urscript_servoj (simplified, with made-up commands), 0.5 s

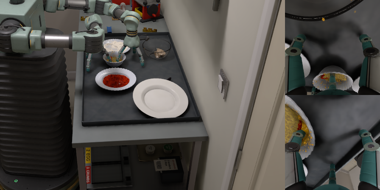R joints 87 -6 -98 99 -125 99 63, 362 124 26, 0 0 -100, -98 -20 0, 142, tips 0 -82 146, 71 41 147, -71 41 147. L joints 75 32 -75 86 -143 117 -25, 556 190 26, 0 0 -100, 80 -59 0, 142, tips 0 83 147, 72 -41 146, -71 -41 147. Torso joints 382. Base. Camera 709 -1645 1108, -4 81 -59, 100 7 3
right: servoj([1.5169, -0.0996, -1.7146, 1.7230, -2.1779, 1.7336, 1.0998])
right: rq_move(0)
right: set_thumb([0.000, -0.082, 0.146])
right: set_index([0.071, 0.041, 0.147])
right: set_middle([-0.071, 0.041, 0.147])
left: servoj([1.3005, 0.5608, -1.3111, 1.4945, -2.4953, 2.0453, -0.4291])
left: rq_move(0)
left: set_thumb([0.000, 0.083, 0.147])
left: set_index([0.072, -0.041, 0.146])
left: set_middle([-0.071, -0.041, 0.147])
set_torso([0.382])
set_base([0.000, 0.000, 0.0000])

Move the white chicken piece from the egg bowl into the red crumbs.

right: servoj([1.5337, -0.0996, -1.7021, 1.7191, -2.1639, 1.7433, 1.0882])
right: set_thumb([0.000, -0.087, 0.145])
left: servoj([1.3169, 0.5638, -1.3130, 1.5110, -2.4898, 2.0628, -0.4249])
left: set_index([0.071, -0.040, 0.147])
left: set_middle([-0.077, -0.044, 0.143])
set_base([0.000, 0.000, 0.0003])
